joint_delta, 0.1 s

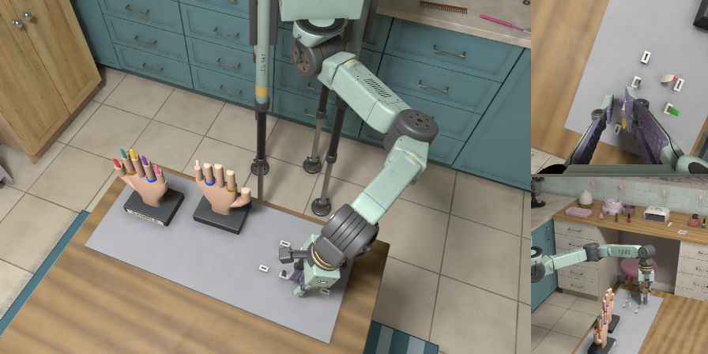R joints -33 91 73 76 82 97 49, 822 -99 53, -1 -25 -97, -100 7 0, 18. Torso joints 617. Camera 1144 -201 919, -57 4 -82, 6 100 1

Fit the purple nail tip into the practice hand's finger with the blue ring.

R500500500500500500500482
